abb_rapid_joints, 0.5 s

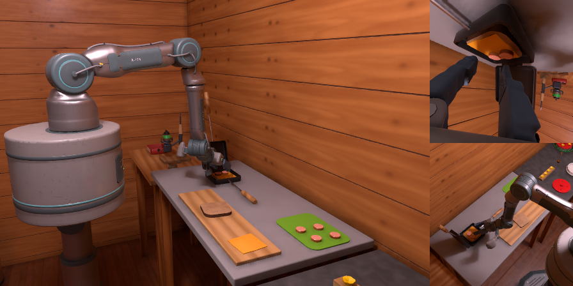R joints -22 75 101 -36 -53 6, 580 344 71, 46 69 -56, -81 58 5, 46. Torso joints 454. Base. Camera 250 -1153 568, 20 95 -24, 98 -21 0
MoveAbsJ [-21.7,75.4,101.1,-35.9,-53.2,5.7], vmax, fine, tool0;
g_MoveTo 45.8;
Set_torso [453.9];
Set_base [0.0,0.0,0.0];

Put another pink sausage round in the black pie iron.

MoveAbsJ [-10.0,74.4,104.5,-37.3,-55.4,3.7], vmax, fine, tool0;
